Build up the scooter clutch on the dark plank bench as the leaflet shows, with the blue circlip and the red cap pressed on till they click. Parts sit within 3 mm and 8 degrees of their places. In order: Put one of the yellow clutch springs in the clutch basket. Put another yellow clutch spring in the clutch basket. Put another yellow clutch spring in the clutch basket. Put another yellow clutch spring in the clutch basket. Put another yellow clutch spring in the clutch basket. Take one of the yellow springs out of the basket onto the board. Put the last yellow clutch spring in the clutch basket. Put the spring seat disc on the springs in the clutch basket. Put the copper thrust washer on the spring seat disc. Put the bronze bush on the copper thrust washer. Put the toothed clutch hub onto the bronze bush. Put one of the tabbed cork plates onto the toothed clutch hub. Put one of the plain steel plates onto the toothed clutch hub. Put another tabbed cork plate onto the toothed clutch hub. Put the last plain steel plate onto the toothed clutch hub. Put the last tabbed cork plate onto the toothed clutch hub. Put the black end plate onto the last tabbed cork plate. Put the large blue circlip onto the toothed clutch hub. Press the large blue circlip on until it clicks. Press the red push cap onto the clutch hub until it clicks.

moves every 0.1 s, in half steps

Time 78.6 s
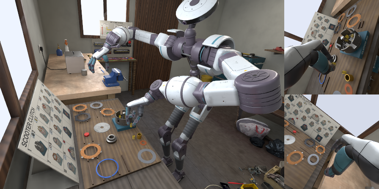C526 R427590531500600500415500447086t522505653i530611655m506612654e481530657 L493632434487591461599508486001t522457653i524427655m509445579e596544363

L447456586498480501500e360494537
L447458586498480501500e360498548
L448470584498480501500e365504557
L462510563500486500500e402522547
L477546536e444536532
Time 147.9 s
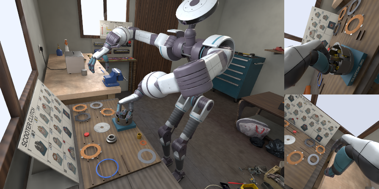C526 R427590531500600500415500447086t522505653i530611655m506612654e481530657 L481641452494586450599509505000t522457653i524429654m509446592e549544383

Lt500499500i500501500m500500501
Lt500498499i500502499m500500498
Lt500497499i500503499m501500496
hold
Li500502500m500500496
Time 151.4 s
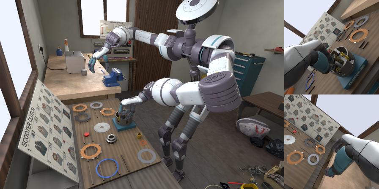C526 R427590531500600500415500447086t522505653i530611655m506612654e481530657 L482640451479594475597524507000t522453652i525432655m509446585e570550371

L498500501500500496500t500502500i500498500
L497502499501500491500i500498500
L496502500500500487500t500504500i499495500m500500501
L496500501501500485500t500504500i499495500m500500503e479474508
L496500501501500485500t499504500
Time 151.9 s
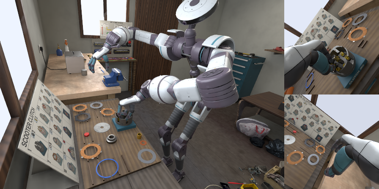C526 R427590531500600500415500447086t522505653i530611655m506612654e481530657 L481640451488596476599514507001t522457652i524426654m509446587e567547372

L498500501501500487500
L498500501500500489500
Li500499500m500500501
Lt500500501
Lt500500501m500500502
Lm500500502
Lm500500504
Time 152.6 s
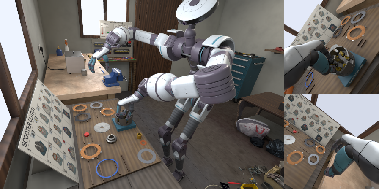C526 R427590531500600500415500447086t522505653i530611655m506612654e481531657 L481640452493597476599508507004t521459653i524425654m509446590e565544373

L500502500495500498500t500498500i500501500m500500502
L500504500489502498500t500497499i500502499m500500498
L500504500487502499500t500499500i500499500m500500501
L500504500487504500500t500501501i500499501
L500502500489504500500t500502501i500500501m500500502
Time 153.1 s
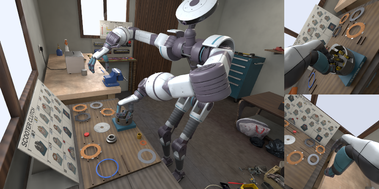C526 R427590531500600500415500447086t522505653i530611655m506612654e481531657 L481641451494595468600508505002t521457653i524424655m509446593e561544375

L502502499491502499500t500502500i500501500
Le489494506
L502502499498500501500
Lt499503500i500499500
L502502499t499503500
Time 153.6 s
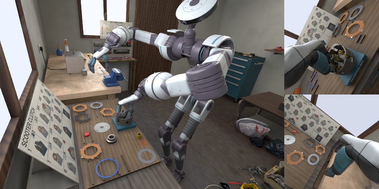C526 R427590531500600500415500447086t522505653i530611655m506612654e481530657 L481641451494593464600508503001t522457653i524425655m509446593e559543376

Lt499504501
L502502499494500500500t499505501
L503502501487500500500
L501502502483500500500t498505501
L501500502485500501500
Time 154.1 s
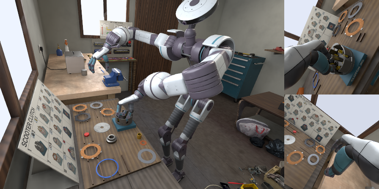C526 R427590531500600500415500447086t522505653i530611655m506612654e481530657 L481641451494591459600508503002t522458653i524425655m509446593e555543379

L502500499490500502500
Lt498504501
hold
L502500499t499500501
Lt500499500
Lt500496499i500502500m500500498
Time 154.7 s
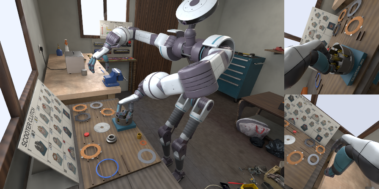C526 R427590531500600500415500447086t522505653i530611655m506612654e481530657 L482641451493589454600509503003t522458654i524425655m509446593e553544380

Lt500496499m500500496
Lt500497499
Li500502499m500500496
hold
hold
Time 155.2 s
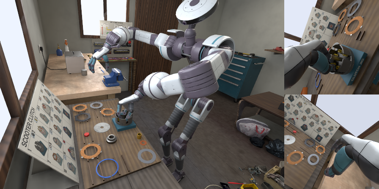C526 R427590531500600500415500447086t522505653i530611655m506612654e481530657 L482641451493589454600509503000t522456653i524427654m509445587e553544380

Lt500498500i500501500
hold
L499502503496500500500
L498502505491500499500e478496515
L496502508489500500500i500502500
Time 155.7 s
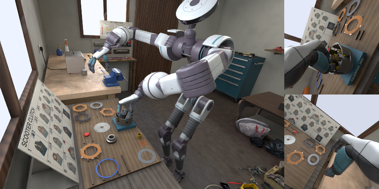C526 R428590531500600500415500447086t522505653i530611655m506612654e481530657 L481641451493587451600509502000t522455653i524427654m509446587e551544381

L496502508492500501500i500501500
L500504504494500500500t500499500
Lt500501500i500499500
Lt500502500i500498500
Lt500505500i500496500m500500502
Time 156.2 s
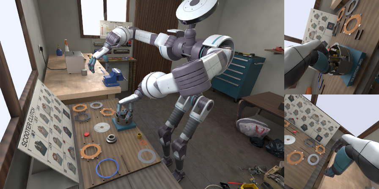C526 R428590531500600500415500447086t522505653i530611655m506612654e481530657 L481641452493585448600509502000t522456653i524427654m509446587e548544384

Lt500505500m500500503
hold
Lm500500503
hold
Lm500500502
hold
Lm500500501
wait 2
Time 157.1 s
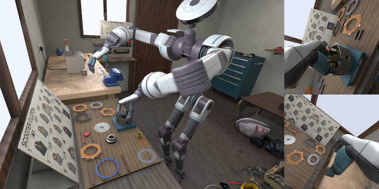C526 R427590531500600500415500447086t522505653i530611655m506612654e481530657 L481641452493585448600509502005t522460653i524424654m509446593e548544384

L500498496506502500500
L502498493510502498500
L501498491511502500500
L502500493509502501500
hold
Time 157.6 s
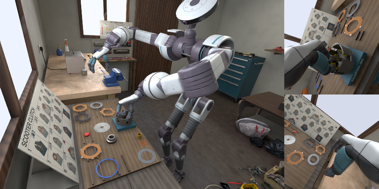C526 R428590531500600500415500447086t522505653i530611655m506612654e481530657 L481641451492588454600509501004t523459653i524424654m509446593e552543380

Lt498501501
Lt498501500i499499500
Lt499498500i500502500m500500498
Lt500497499m500500496
hold
Lt500498500i500502500m500500496
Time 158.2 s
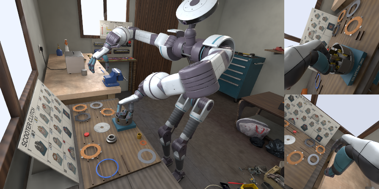C526 R428590531500600500415500447086t522505653i530611655m506612654e481530657 L481641451492588454600509501001t522457652i524426654m509446589e553543380

Lm500500497
Lm500500497
Lt499498499i500502499
Lt499497499
hold
hold
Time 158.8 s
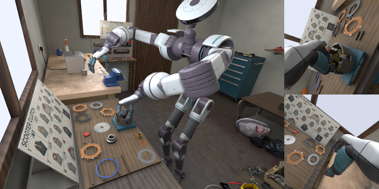C526 R428590531500600500415500447086t522505653i530611655m506612654e481530657 L481641451492589454600509501000t522456653i524428654m509446586e553543380

hold
L498498501
L499498503
Li500501500
L499500503
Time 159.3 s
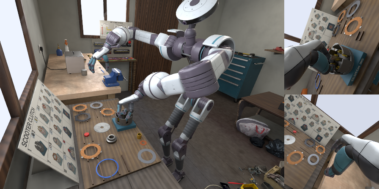C526 R427590531500600500415500447086t522505653i530611655m506612654e481530657 L481641451492589454600509501000t521456653i524428654m509446586e553543380

hold
hold
hold
hold
L501500497502500499500t500499500
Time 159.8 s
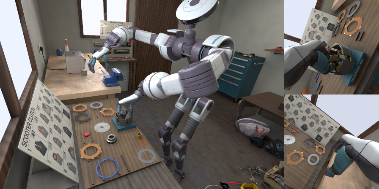C526 R427590531500600500415500447086t522505653i530611655m506612654e481530657 L481641452492589454600509501000t521455652i524428654m509446585e553543380

L501498497508500499500e514492491
L500496496515500499500
L500494496519500499500
L500496496519500499500m500500501
L501498497513500500500
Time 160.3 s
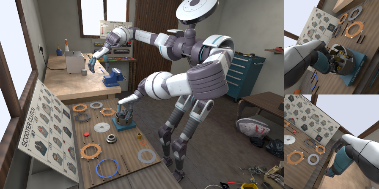C526 R428590531500600500415500447086t522505653i530611655m506612654e481530657 L481640451493594466600508502000t521455653i524428654m509446586e559542376

hold
L500500500
hold
hold
L500502504494500502500
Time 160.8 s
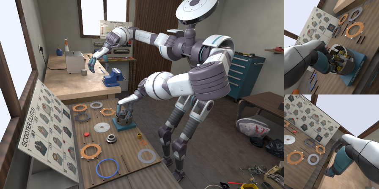C526 R427590531500600500415500447086t522505653i530611655m506612654e481530657 L481640451493594466600508502000t521455653i524428654m509446586e561542375

L499502509490500502500
L498504511485500501500
L497502510485500499500i500499500e462496523
Lt500501500m500500502
Lt500504501i499497501m500501504
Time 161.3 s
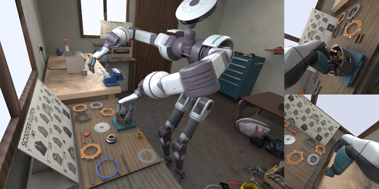C526 R427590531500600500415500447086t522505653i530611655m506612654e481530657 L481641453493590458600509501000t521455653i524428654m509446588e554543380

Lt500505501i499496501m500500506
Lm500500503
Lt500503500m500499503
hold
Lt500501500
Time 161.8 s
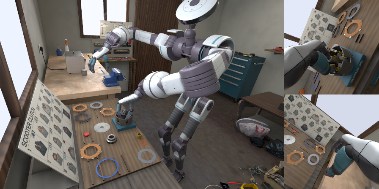C526 R427590531500600500415500447086t522505653i530611655m506612654e481530657 L481641453493590458600509501005t521460653i524424655m509445593e553543380

hold
hold
L501502497498498501500
L502502495496496500500
L502504493496498500500
L502502493496498500500
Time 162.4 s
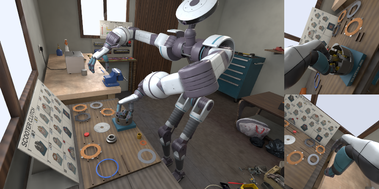C526 R427590531500600500415500447086t522505653i530611655m506612654e481530657 L481641452493589455600509502005t521460653i524424655m509445593e553543380

hold
L501500497
hold
Lt500497500i501503500
Lt500497499m500500498
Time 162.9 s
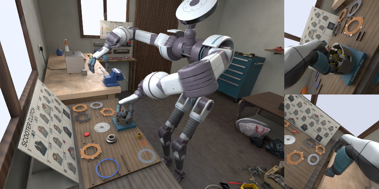C526 R427590531500600500415500447086t522505653i530611655m506612654e481530657 L481641451494589455600508503003t522458653i524425655m509445593e552543380

Lm500500497
L499500503t500498499i500502499m500500496
Lt499501501i499501500m500500501
L498502505t500501501i500501500
Lt500501500
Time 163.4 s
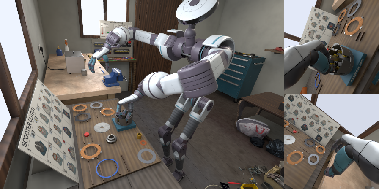C526 R427590531500600500415500447086t522505653i530611655m506612654e481530657 L481641452494589455600508503001t522458653i524428655m509445592e552543381

Lt500501500i500499500
Lt500502500i500497500
Lt500502500i499496500
Lt500502500
hold
hold
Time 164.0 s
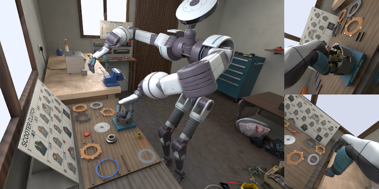C526 R427590531500600500415500447086t522505653i530611655m506612654e481530657 L481641452494589455600508503005t521460653i524424655m509445592e552544381

hold
L499498498500502500500
L501496497498504501500t500498500i500501500
Lt500499500i500501500
Lt500497499i500503499m500500499
Lt500499500i500501500m500500501
hold
Lt500499500i500501500m500500499
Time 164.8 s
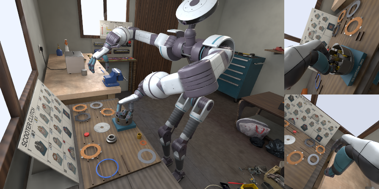C526 R427590531500600500415500447086t522505653i530611655m506612654e481530657 L481641452493588454600509501002t521458653i524425655m509445593e552543380

Lt500498500m500500496
Lt500499500i500502500m499500500
Lt500499500m500501500
Li500499500m500500502
Lt500499500i500501500m500500501
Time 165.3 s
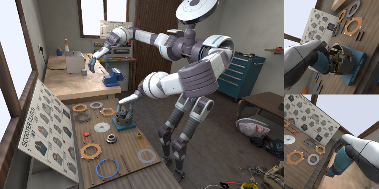C526 R427590531500600500415500447086t522505653i530611655m506612654e481530657 L481641452493588454600509501000t522456653i524427655m509446592e552543380

Lt500498500i500502500m500500499
Lt500501500i500499500m500500501
Lt500501500i500499500
hold
L501498497508500499500
L500496496515500501500i500501500
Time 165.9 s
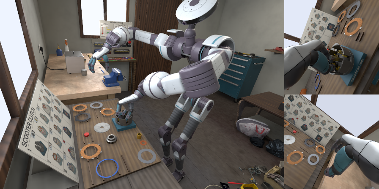C526 R427590531500600500415500447086t522505653i530611655m506612654e481531657 L481641451493590457600508502000t522457653i524427655m509446593e553543380

L500496494520500501500e540494474
L500496496519500499500
L501496497513500500500
hold
hold
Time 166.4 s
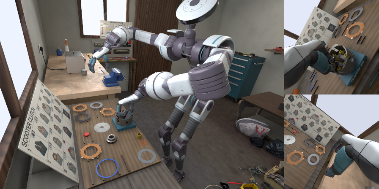C526 R428590531500600500415500447086t522505653i530611655m506612654e481531657 L481640451493594467600509502000t522457653i524428655m509446593e560542375

hold
L500504500500498500500
L501506502500496500500t500499500i500501500
L501504502
Lt500498499i500502499m500500497
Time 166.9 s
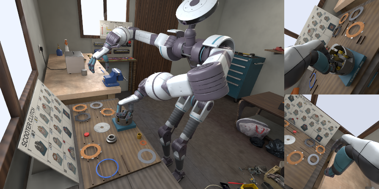C526 R427590531500600500415500447086t522505653i530611655m506612654e481531657 L481641451493594467600508504000t522456653i524428655m509446593e560543376

Lt500499500i500501500m499500500
Lt500498500i500502500m500500499
Lm500500498
Lm501500496
Lt500498499i501503499
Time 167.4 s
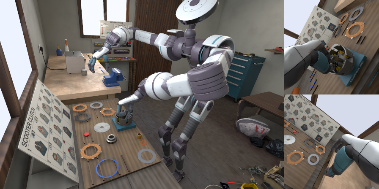C526 R427590531500600500415500447086t522505653i530611655m506612654e481531657 L481641451493594466600509504000t522455653i524429655m509445589e560543376

Lm500500498
Lm500500498
Lt500498500i500501500
hold
hold
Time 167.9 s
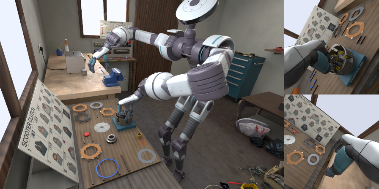C526 R427590531500600500415500447086t522505653i530611655m506612654e481531657 L481641451493594466600509504000t522454653i525431655m509446587e560543376

hold
hold
L501498497507500502500
L500496496514500503500t500499500m500500501
L502496493518500504500
L502496495521500505500t499500500i499500500m500500502
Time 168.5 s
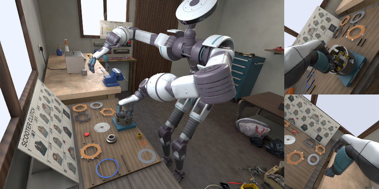C526 R427590531500600500415500447086t522505653i530611655m506612654e481531657 L481640451492597475599510505000t522453653i525431655m509446588e565544373

L502496495521500505500e547506478
L502498495521500505500m500500502
L500498494519502506500t500501500
L502498493518502504500
L500498496513500501500m500500501
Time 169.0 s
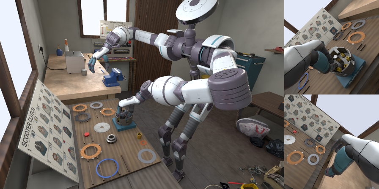C526 R427590531500600500415500447086t522505653i530611655m506612654e481531657 L482639451488599492599513506000t522454653i524430655m509446590e576546368

L501500497507500502500
hold
L500500500m500500501
hold
L499500498506500498500
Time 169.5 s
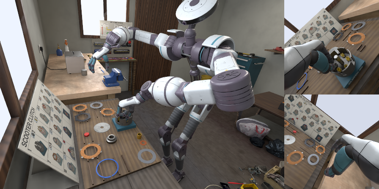C526 R427590531500600500415500447086t522505653i530611655m506612654e481531657 L482639451487599493599513506000t522455653i524430655m509446591e578546367

L499500498510500498500
L499498496508500499500i500499500e511492496
L499500498
L500500504495500498500i500501500
L499506509490500495500t499498500i500502500m500500499
